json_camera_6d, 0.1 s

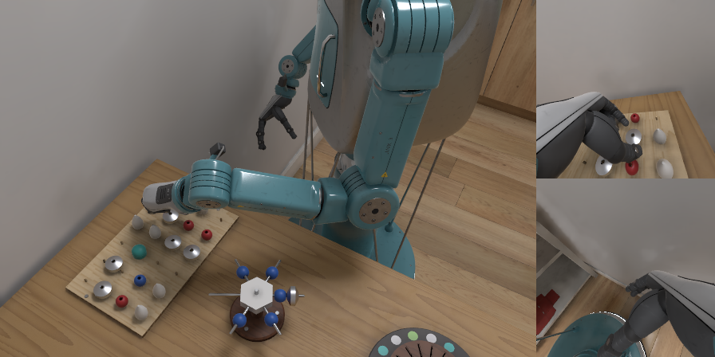R 27 -115 1502, 24 97 -5, -81 23 54, 96, tips 15 -12 123, 21 106 124, 4 106 125. L -195 60 1005, 2 34 94, 100 3 -3, 25, tips 15 -19 125, 15 -74 125, 6 -44 74. Base. Camera 1598, 0 -67 -74
{"right": {"position": [0.027, -0.115, 1.502], "rotation": [-0.539, 0.090, -0.837, -0.807, 0.228, 0.544], "gripper": 0.096, "thumb": [0.015, -0.012, 0.123], "index": [0.021, 0.106, 0.124], "middle": [0.004, 0.106, 0.125]}, "left": {"position": [-0.195, 0.060, 1.005], "rotation": [0.037, -0.939, 0.342, 0.999, 0.029, -0.029], "gripper": 0.025, "thumb": [0.015, -0.019, 0.125], "index": [0.015, -0.074, 0.125], "middle": [0.006, -0.044, 0.074]}, "base": [0.000, 0.000, 0.000]}

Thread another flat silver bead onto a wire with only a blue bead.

{"right": {"position": [0.027, -0.115, 1.502], "rotation": [-0.539, 0.090, -0.838, -0.808, 0.227, 0.544], "gripper": 0.096, "thumb": [0.015, -0.012, 0.123], "index": [0.021, 0.106, 0.124], "middle": [0.004, 0.106, 0.125]}, "left": {"position": [-0.202, 0.069, 1.016], "rotation": [0.038, -0.939, 0.343, 0.999, 0.030, -0.027], "gripper": 0.024, "thumb": [0.015, -0.019, 0.125], "index": [0.015, -0.074, 0.126], "middle": [0.006, -0.044, 0.074]}, "base": [0.000, 0.000, 0.000]}
